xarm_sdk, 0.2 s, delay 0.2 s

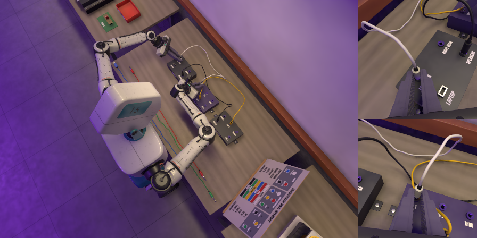R 534 165 83, 69 12 -71, 20 -98 2, 12. L 533 409 70, 45 -51 -73, -75 -66 0, 12. Base. Camera 139 -371 1459, 11 29 -95, 84 -53 -6
right.set_servo_cartesian([534.1, 164.9, 83.4, 178.1, -44.4, 12.8])
right.set_gripper_position(81)
left.set_servo_cartesian([533.4, 408.9, 70.5, -179.6, -43.3, -49.1])
left.set_gripper_position(82)
base.move(0.0, 0.0, 0.0)

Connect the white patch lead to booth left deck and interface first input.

right.set_servo_cartesian([533.9, 165.1, 56.7, 178.2, -43.9, 12.8])
right.set_gripper_position(1)
left.set_servo_cartesian([533.2, 408.1, 68.5, -179.9, -43.0, -49.0])
left.set_gripper_position(0)
